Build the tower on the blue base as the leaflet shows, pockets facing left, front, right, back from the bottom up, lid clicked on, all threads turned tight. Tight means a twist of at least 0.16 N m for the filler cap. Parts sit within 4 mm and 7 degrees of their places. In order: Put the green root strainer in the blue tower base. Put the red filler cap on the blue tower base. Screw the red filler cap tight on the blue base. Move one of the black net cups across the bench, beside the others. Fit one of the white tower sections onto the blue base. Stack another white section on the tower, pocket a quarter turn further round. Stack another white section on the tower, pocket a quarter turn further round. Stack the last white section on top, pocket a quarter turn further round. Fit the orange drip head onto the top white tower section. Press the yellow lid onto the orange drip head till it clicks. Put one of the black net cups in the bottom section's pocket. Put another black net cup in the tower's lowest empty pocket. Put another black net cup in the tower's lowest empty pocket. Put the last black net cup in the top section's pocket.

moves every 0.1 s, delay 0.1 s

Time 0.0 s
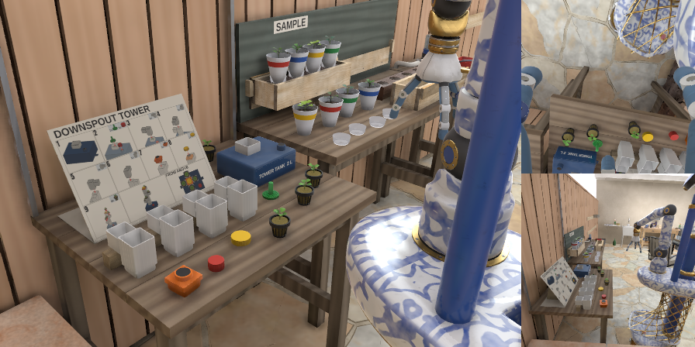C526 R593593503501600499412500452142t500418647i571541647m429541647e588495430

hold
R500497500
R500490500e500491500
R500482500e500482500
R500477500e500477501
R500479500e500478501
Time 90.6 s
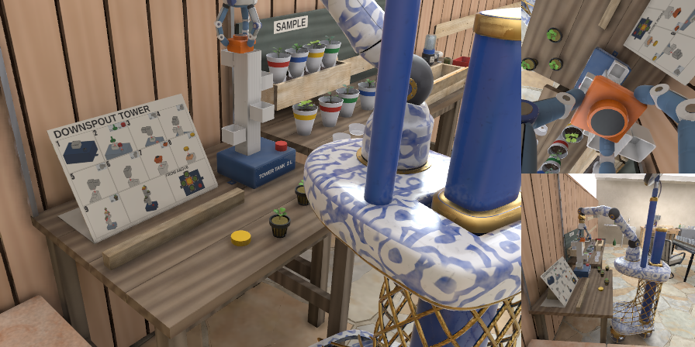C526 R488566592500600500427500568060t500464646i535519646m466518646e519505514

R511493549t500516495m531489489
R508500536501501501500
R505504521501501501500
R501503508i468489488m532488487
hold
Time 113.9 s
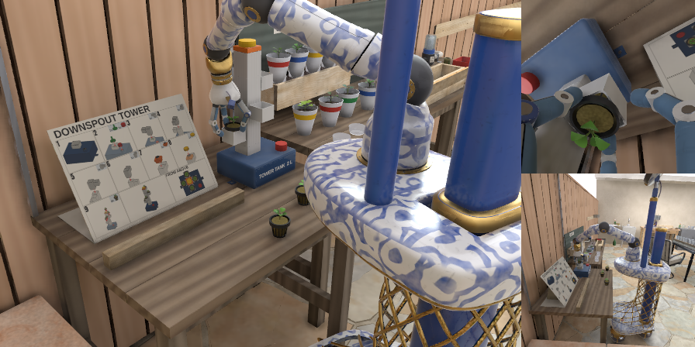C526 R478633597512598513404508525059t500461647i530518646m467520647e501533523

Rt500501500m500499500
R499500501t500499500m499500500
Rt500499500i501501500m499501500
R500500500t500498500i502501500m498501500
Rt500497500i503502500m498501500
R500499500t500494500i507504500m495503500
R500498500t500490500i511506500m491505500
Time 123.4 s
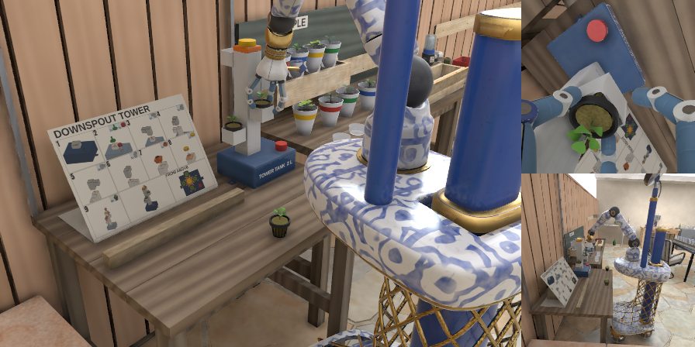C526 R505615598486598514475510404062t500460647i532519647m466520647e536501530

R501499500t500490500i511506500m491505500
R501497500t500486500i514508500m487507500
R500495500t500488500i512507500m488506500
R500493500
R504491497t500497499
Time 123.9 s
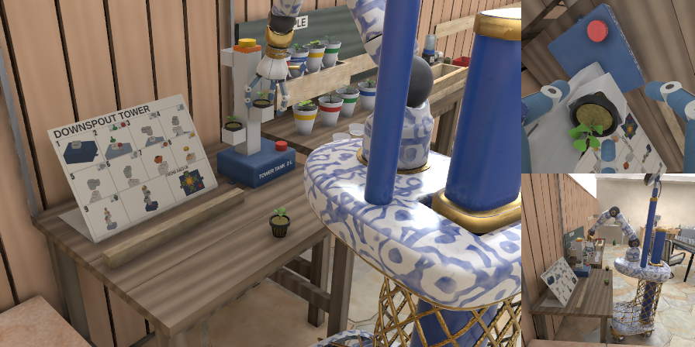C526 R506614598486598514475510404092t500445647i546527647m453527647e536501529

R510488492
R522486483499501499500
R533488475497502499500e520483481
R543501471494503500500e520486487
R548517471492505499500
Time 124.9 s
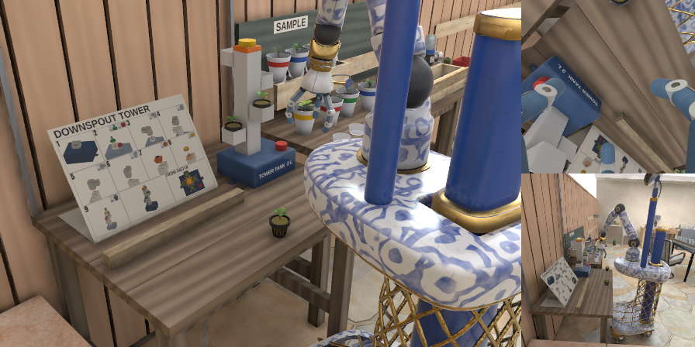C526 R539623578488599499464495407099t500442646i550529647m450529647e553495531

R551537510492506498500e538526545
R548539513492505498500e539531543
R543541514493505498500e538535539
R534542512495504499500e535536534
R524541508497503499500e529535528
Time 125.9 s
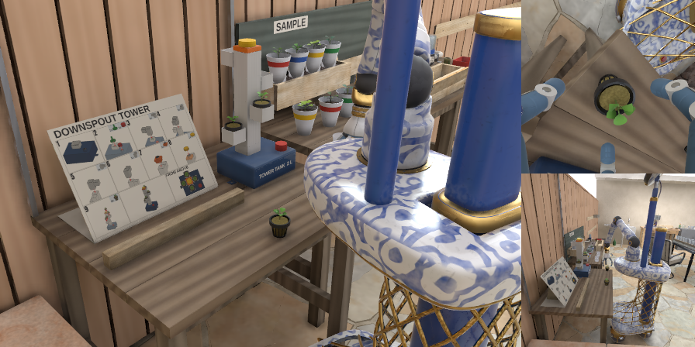C526 R571659584490598482453479414099t500442646i550529647m450529647e582522563

hold
hold
R501507501t500505500i498499499m501500499
R503515502t500511500i493496499m506497499
R503518501t500513500i490494500m510495500
R502516500i489493500m511494500e507514507
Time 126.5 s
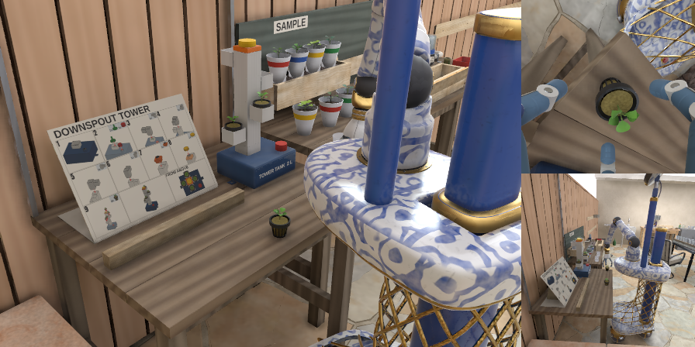C526 R571662584490598482453479414093t500447646i547528646m451528646e582525564

R501511500t500507500i489494500m511494500e507510504
R500506500i496497500m509494500
Rt500504500i496498500m504497500
Rt500505500i497498500m503498500
R500500500t500502500m503499500
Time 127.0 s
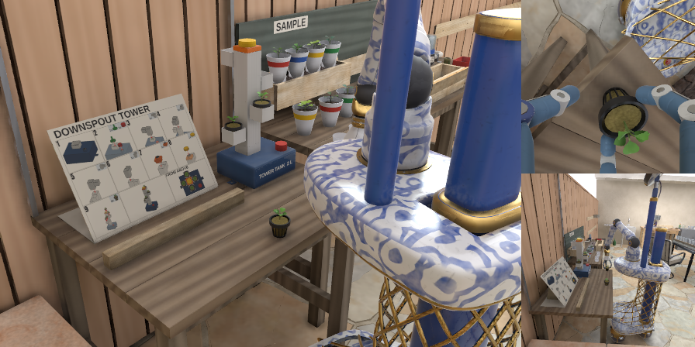C526 R572667584490598482453479414066t500458646i536521646m465520647e584529566

Rt500505499i493496499m508496498
Rt500507498i489494497m512494497
Ri489494497m511494497
Rt500498501i499501500m500502500
R500499500i499504501m500503501
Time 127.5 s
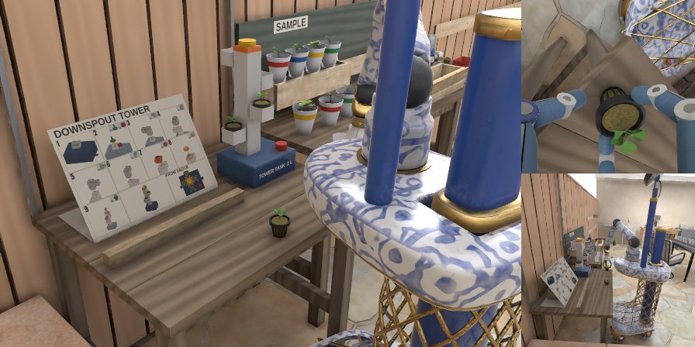C526 R572667584490598482453479414055t500467645i533516646m467516646e584529566

R500493500m500504501
R500485500i498503501
R499472501m502501500
R497459502
R492449504499501500500
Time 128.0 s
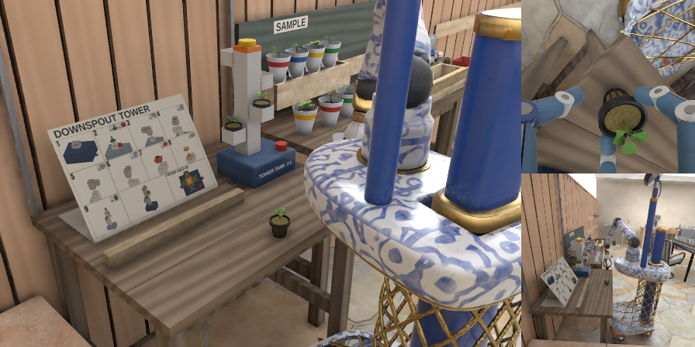C526 R572661584490598482453480414062t500462646i534521647m466520647e584524563

R488444508i497499499m503500499
R482444511499502500500
R478445514500502500500i497498499m503499499
R474447516500503501500
R472449518499503501500m504499500
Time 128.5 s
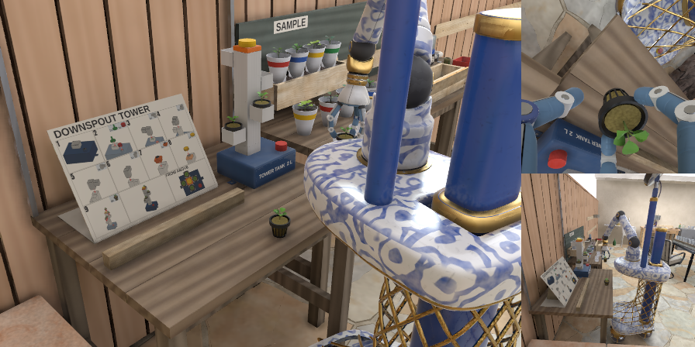C526 R565633589490598483450480416061t500462646i534520647m466520647e580507550

R470451520499503500500i496499499m504499500e483489488
R466453521499503500500
R464455522500503501500m504498499
R463457524500504501500
R462459525499504500500
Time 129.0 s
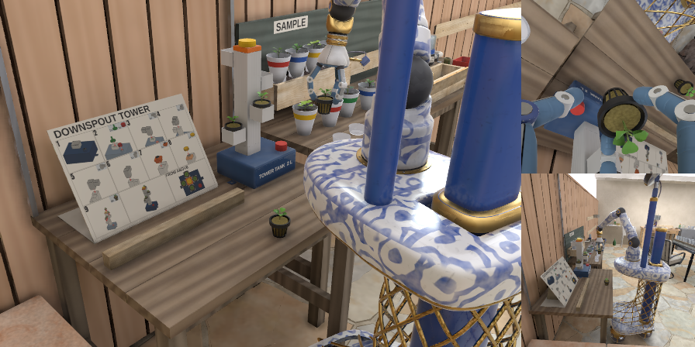C526 R549608600489598483446480419060t500462646i533519647m466520647e572501544

R459462526499504500500i496499499
R457466528500505501500
R455470529500505501500m505499499
R453475530500505501500
R452480530500505500500
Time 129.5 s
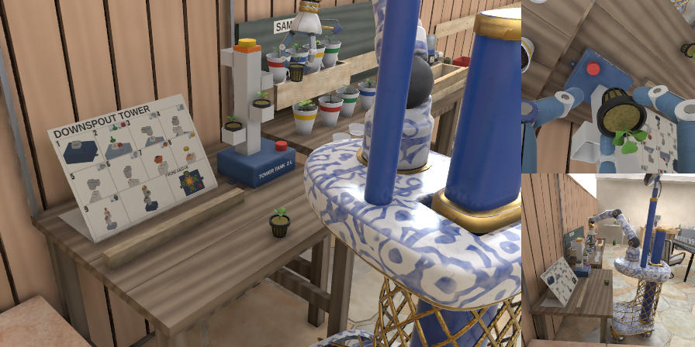C526 R529589614487598484439480423060t500462646i533519646m466519647e563507550

R455486527500505500500i495500499
R459493523500504501500
R470501514
R482506506500502501500m505500499
R493505502m506500499
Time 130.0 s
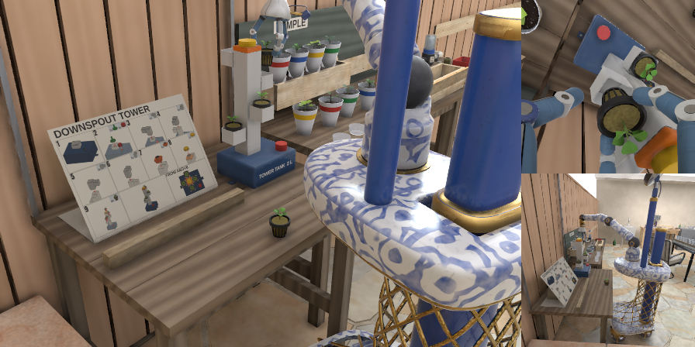C526 R508582627486598484434479428060t500462646i533519646m467519647e549525562

hold
hold
R500500500i494499500
R500501499
R499504498501500500500
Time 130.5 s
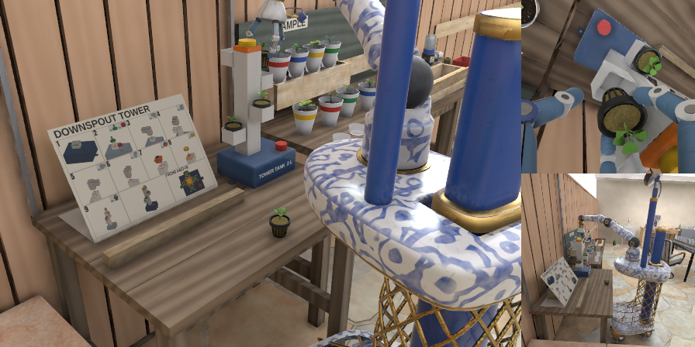C526 R506584627486598485433479429060t500462646i534519646m467519647e548527562

R499507498501500499500
R499513497501500499500
R499520498
R500523498501500500500
R500523499i493499498
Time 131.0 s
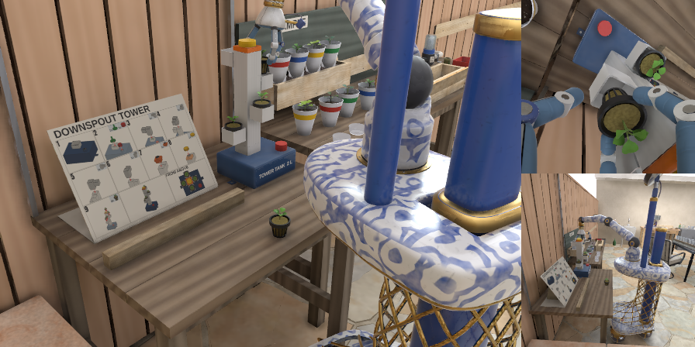C526 R506589626487598486433480428060t500462646i533519647m467519647e548525561

R500517499
R500511500
R500506500m506499499
Ri494500499
Rm507498500
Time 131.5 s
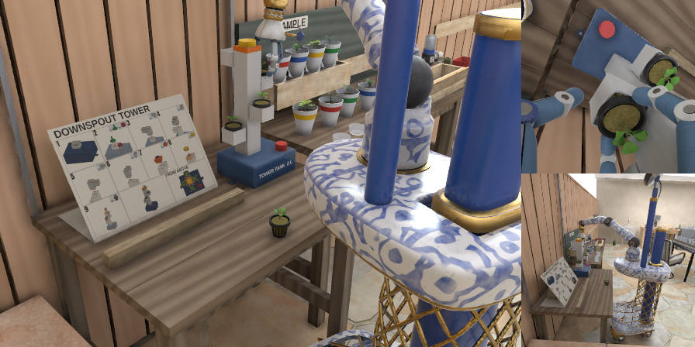C526 R506597626487598486433481428060t500462646i533519646m467519647e549525562

hold
Rt500497500i497502499m504500499
Rt500491500i502505499m499503499
Rt500486500i509509499m492507499
Rt500483500i516511500m485511500
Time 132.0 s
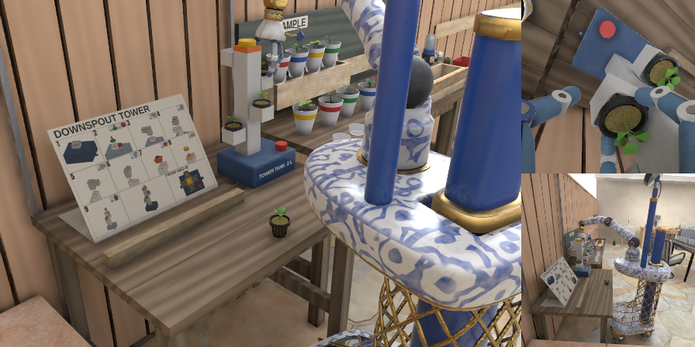C526 R505598626487598486433481428066t500457647i534522646m466521647e549525562

Ri516508500m484509500
Ri510503501m489504500
R500499500m495501500
R500498500i501499500m499499500
R500497500
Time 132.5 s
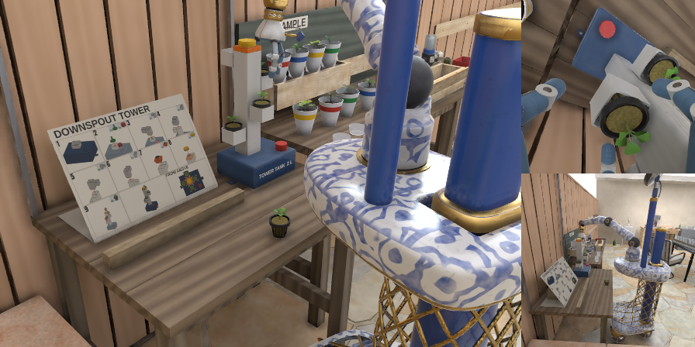C526 R505597626487598486433481428100t500442647i551530647m450529647e549525562

R500496500
R501494501
R504491503
R508487507
R517479512500498499500
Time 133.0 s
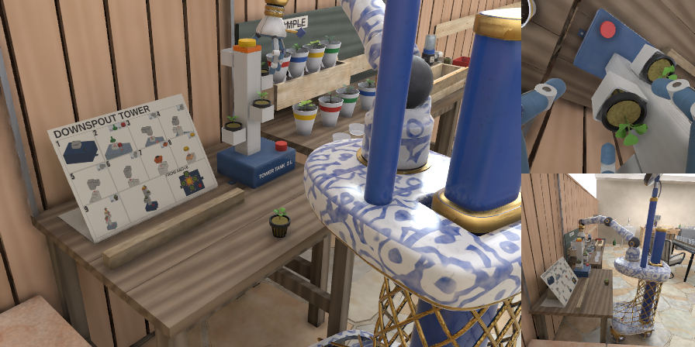C526 R506594627487598487433481428100t500442647i550529646m450529647e549525562

R526473512501495499500
R534474499503490498500
R538481481505484497500
R537492462505480496500
R533502451505478495500
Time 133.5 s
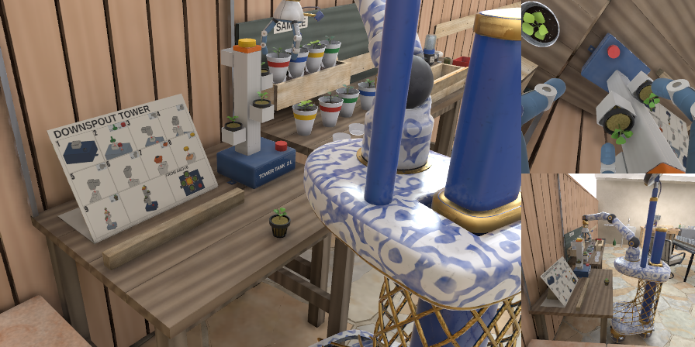C526 R522583625492599490446487417100t500442647i550529646m450529647e555517558

R528510446504477494500
R524514444504477493500
R519519443503478493500
R515523442502478493500
R509526443501479493500
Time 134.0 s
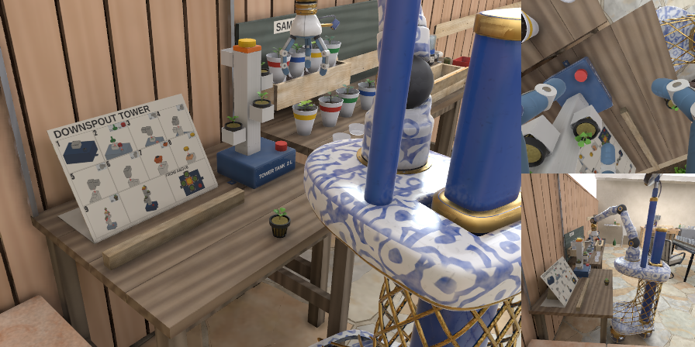C526 R534590596505600497483498402100t500442647i550529646m450529647e564495534

R505528444500479493500
R500531445500480493500
R497533446499481493500
R493534448499481494500
R489535449499482494500
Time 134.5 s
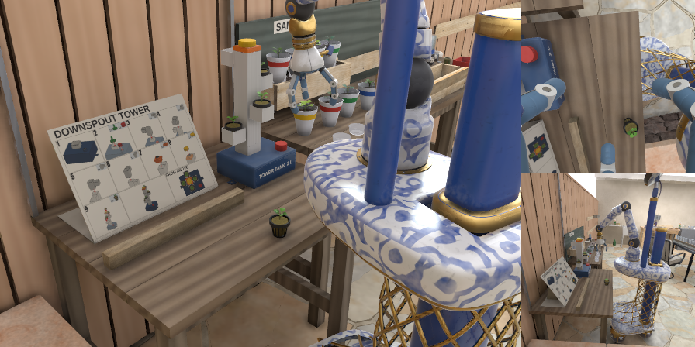C526 R534606568518598502520498402100t500442647i550529646m450529647e562489521

R486536450499483494500
R484538452498484494500
R484538455498484494500
R484538456498485494500
R484538458498486494500e452522508
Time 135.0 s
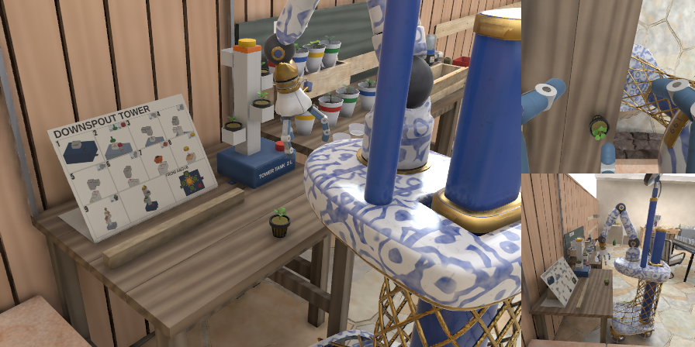C526 R526625544527596506548492413100t500442647i550529646m450529647e549493525

R485538460498487495500
R486538463497488495500
R487539466497489496500
R489539472498491497500
R492538478499493497500
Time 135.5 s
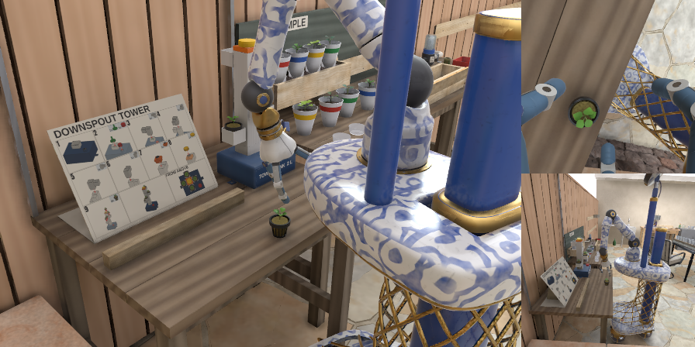C526 R518646525535593509565483426100t500442647i550529646m450529647e524508528

R495530487499496499500
R498520495499498500500
R500509499
R500503500
hold
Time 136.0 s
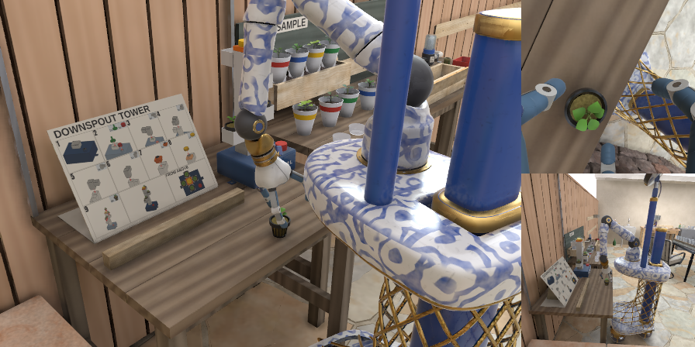C526 R516657520536593510568481430100t500442647i550529646m450529647e510520526

hold
R500505501t500503500i497498500m502499500
R499512502t500508500i492495500m507496500
R499515502t500512500i489494500m510494500
R500514501i489494500m510494500
R500509500t500506500i490494500m510494500
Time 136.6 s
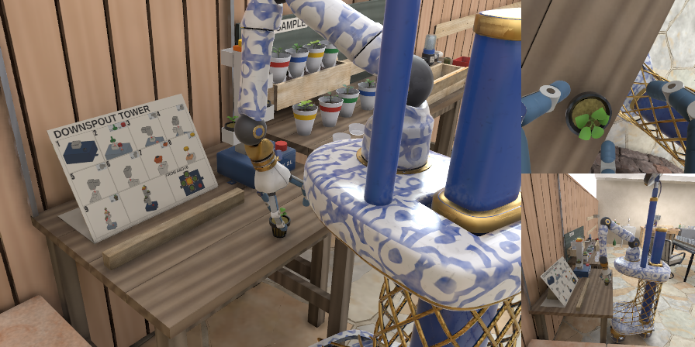C526 R516661521536593510568481429086t500449647i544526646m455526647e508524527

R500504500t500508500i496497500m509495500
R500501500t500504500i496497500m505498500
Rt500505500i496498500m504498500
Rt500502500i497499500m503498499
Rt500506499i494496499m507496498
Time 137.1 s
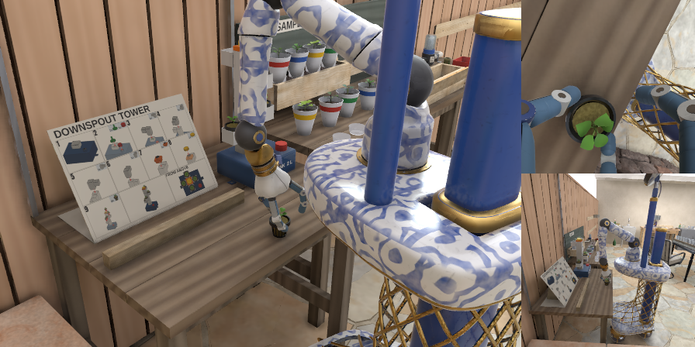C526 R516664521536593510568481430064t500459647i535520646m466520647e506526527

Rt500509498i490494497m511493497
Rt500510498i490494497m511493497
Rm510491497
R500498500t500506499i499500501m505492499
R500491500t500504499i503502501m502492499
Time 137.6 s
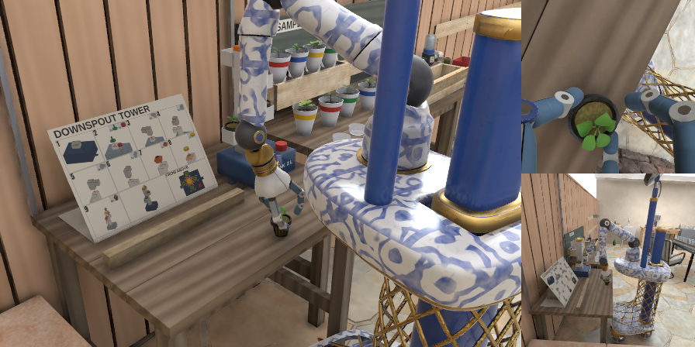C526 R516664521536593510568481430051t500462646i524514644m471521646e506526526

R499482502501501500500t500503500i505503502m501493500
R498466506503506502500i505503501m501494499
R495452511505512504500t500503499i504502501m501495499
R493443518507519505500t500503499m501497499
R491440524509524506500i502501501
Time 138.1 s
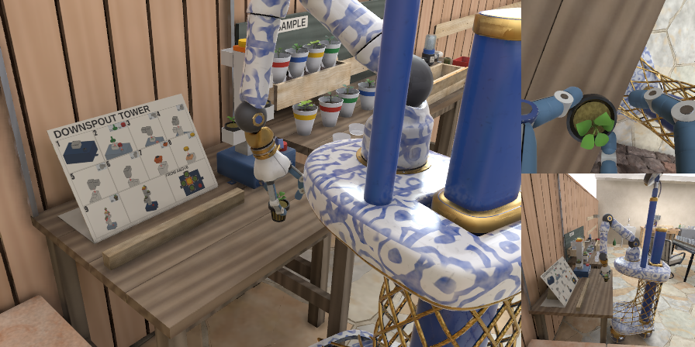C526 R515651523534593511563486423057t500461647i529517646m468519647e516514526

R489438528510528508500t500502500m502497500
R488438529510531509500
R487439530510532509500t500503500
R487441531510533509500
R486441532509534510500t500502499
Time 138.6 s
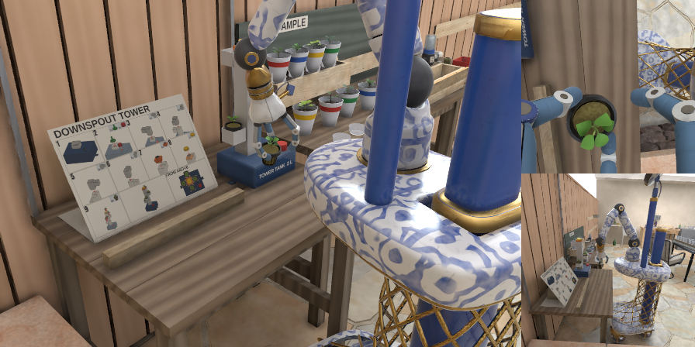C526 R510619537526596513519508402059t500461647i531518647m468519647e541494518

R486441533509535511500
R486441534508537511500i501501500
R485442535508538511500t500502500
R484444537507540512500
R483446539507541513500t500504500i498499500m504496499
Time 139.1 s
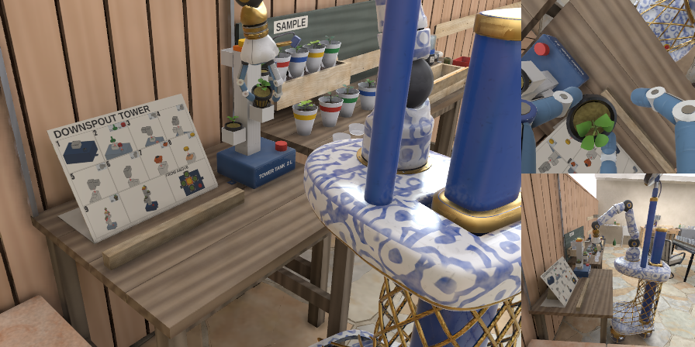C526 R503589554516598515454521413059t500461646i531518647m468519647e554487509

R483450540506543514500i498499499
R483454541505544514500m503496499
R483460542504545515500t500502499i501500500
R483465542503545515500m502497499
R483471541502544515500
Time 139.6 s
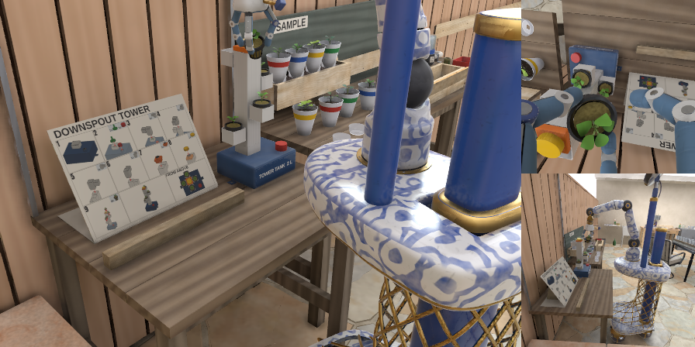C526 R495564574505598517404509472058t500461647i530517646m468519647e553488512

R483476541501544516500t500502500
R483482541500544516500t500503500m502496499
R483487541499544516500t500504500i498499500m504496499
R483493541498543516500m503496499
R484497540497543517500t500503499i499500499
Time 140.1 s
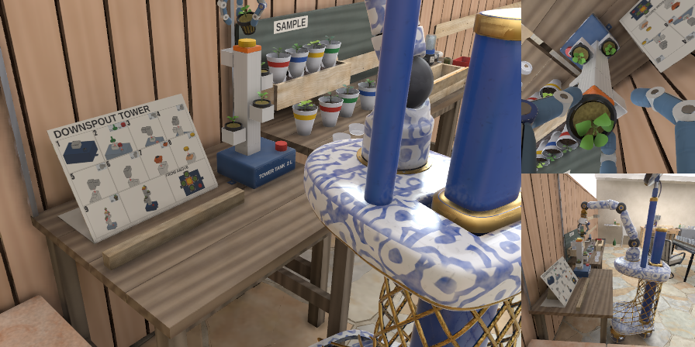C526 R486553596492598520415483549058t500461647i531518646m468519647e546494523

R485500539496542517500i501501500m502496499
R485503537495541516500m502497499
R486506536494539516500t500502500m501497500
R488509533494537516500m502497500
R492515529494534515500t500503500i499499500m503496500
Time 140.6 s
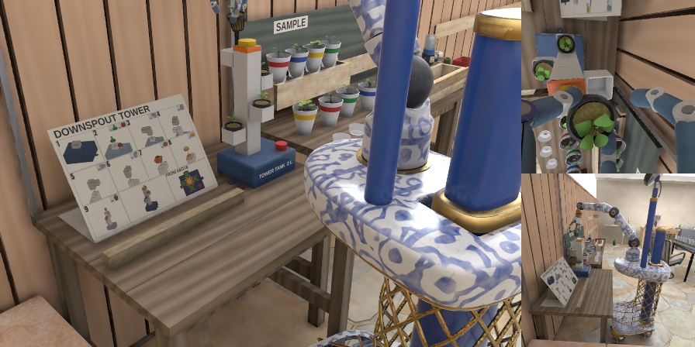C526 R479553616481595523478473594058t500461647i530518646m468519647e538504536

R495520524494530513500
R499522514495520509500i501500500m503497499
R502519504498510505500m502497499
R502511499500504502500t500502499
hold
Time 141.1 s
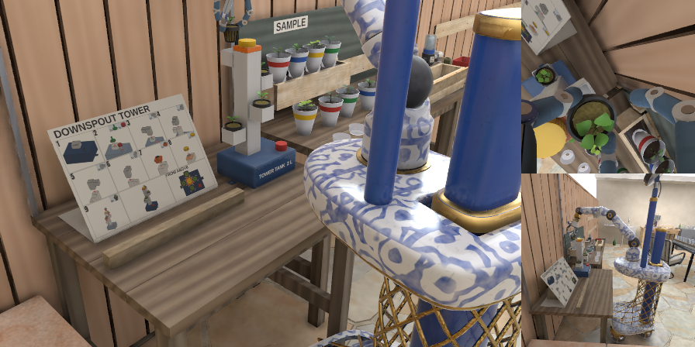C526 R477562626473593525525481595058t500461647i531518646m468519647e537508541

Rm502498499
Rm502497499
Rt500505500i498499500m504496499
Rt500506499i496498499m506495498
R501501500t500506499i495498499m507494498
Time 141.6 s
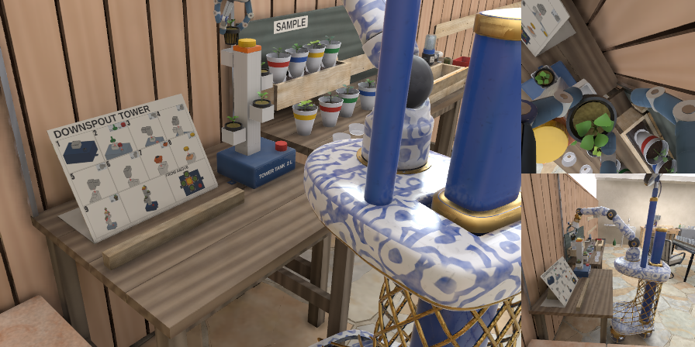C526 R477563625473593526526481595058t500461647i530517646m468519647e537507540

R502505500499500499500t500504499i498499500m505495499
R502511501498500498500t500503499i501500500m503495499
R501518501498500498500i503501501m502495500
R501522500t500502500m501496500
R501523499i502502501
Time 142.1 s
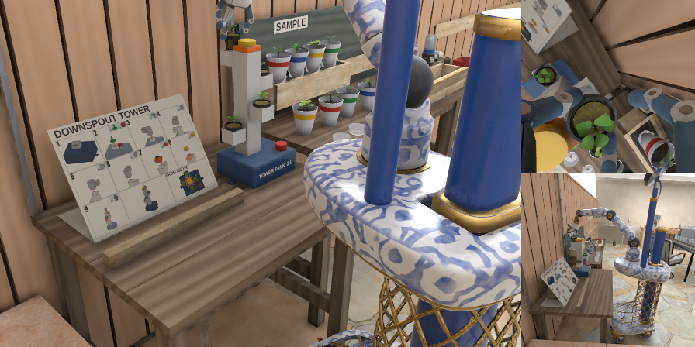C526 R477569626475594524526483595057t500461646i529516646m468519647e536509541

R501519499i502501500m502497499
R501514499
R501508499i501501500
hold
Rm502498500
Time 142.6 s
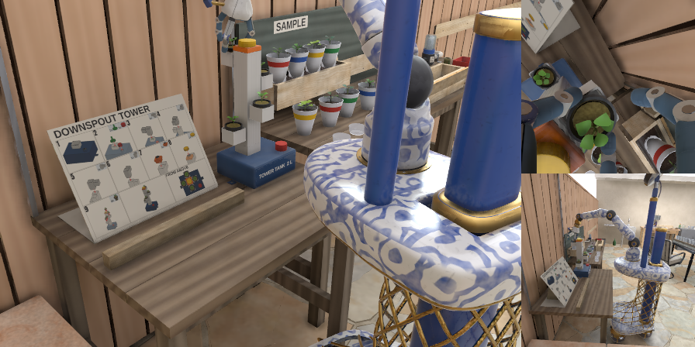C526 R478577625475594524526483595059t500461647i531518646m467519647e536509541

Rt500502500i501500500
hold
R500500500t500501500m501499500
R499500500t500500499i499500500m500500499
Rt500499500i500501500m499500500
Rt500498500i501501500m498501500
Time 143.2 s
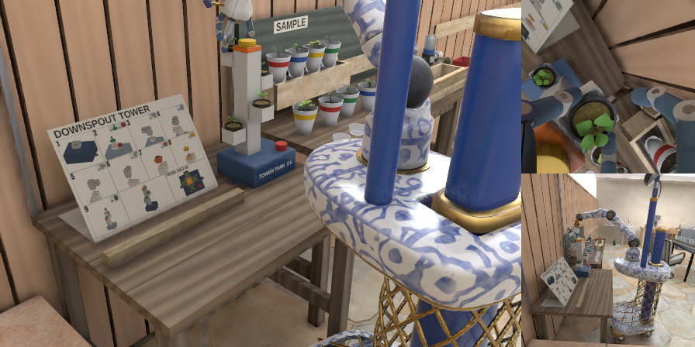C526 R478577625475594524526483595060t500460647i532518646m467520647e536509541

Rt500497500i503502500m498501500
Rt500497500i503502500m497501500
R500499500t500492500i509505500m493504500
R500498500t500488500i513507500m489506500
R500497500t500488500i513507500m488507500
R500495500i509505500
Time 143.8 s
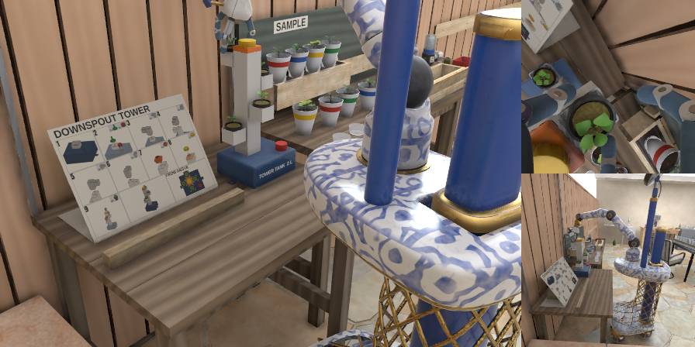C526 R478576625475594524526483595078t500451647i540523647m460524647e536509541

R500491500
R501487500
R504481495498500498500m499500500
R511474486496500496500
R518469475495500494500
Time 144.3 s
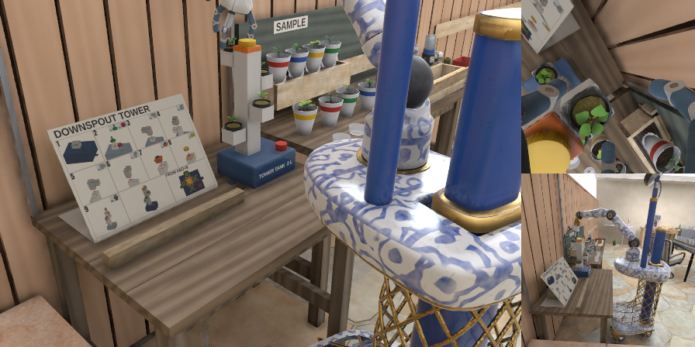C526 R478571624476594523526483595095t500444647i548528647m452528647e536508541

R526468464493500492500
R531471459491500490500
R533473457490500490500
R533476457491500490500
R532479457492500491500
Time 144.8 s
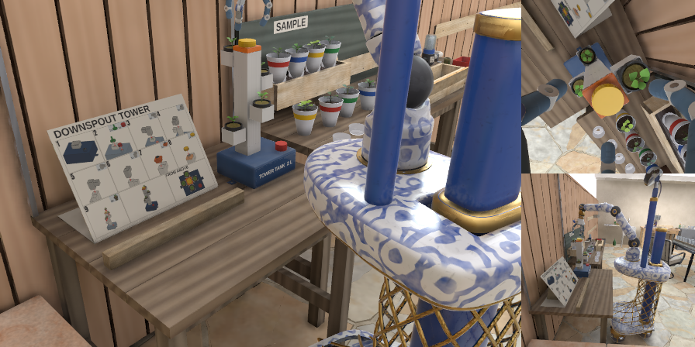C526 R491556606488599511524492597096t500444647i548528647m452528647e542499531

R530484459493500492500
R529488462495500494500
R524493468496500496500
R517496477
R510499487
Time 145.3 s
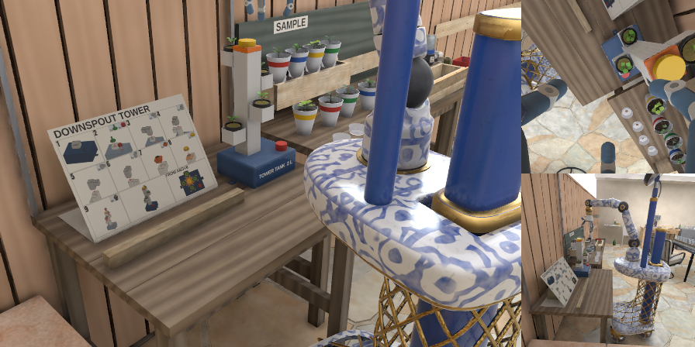C526 R505548586499600501524499597096t500444647i548528647m452528647e551490517

hold
hold
hold
hold
hold
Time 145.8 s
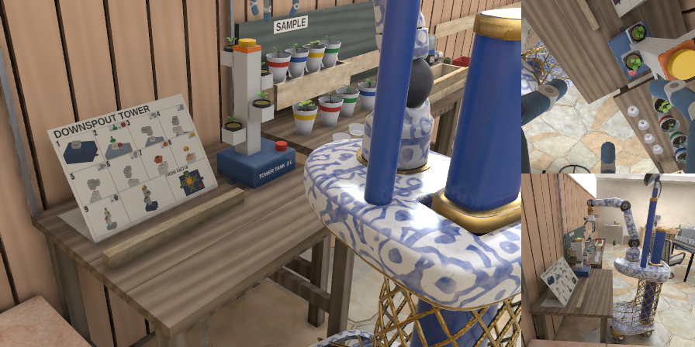C526 R508548582500600500524500597096t500444647i548528647m452528647e553489514

hold
hold
hold
hold
hold
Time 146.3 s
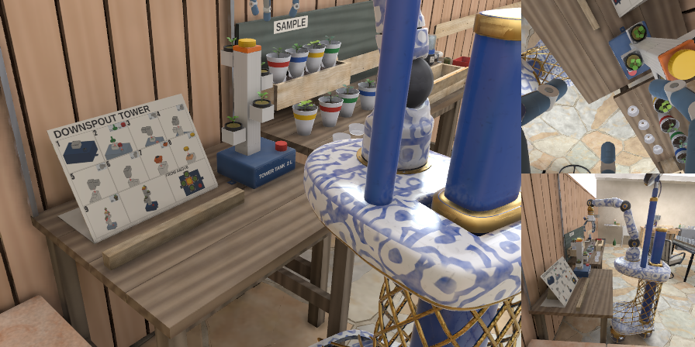C526 R508548582500600500524500597096t500444647i548528647m452528647e553489514

hold
hold
hold
hold
hold
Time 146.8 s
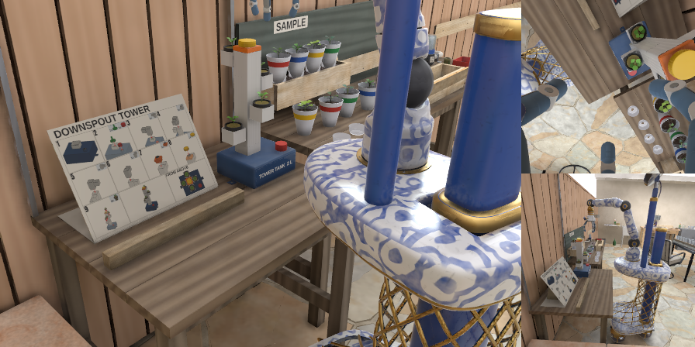C526 R508548582500600500524500597096t500444647i548528647m452528647e553489514

done
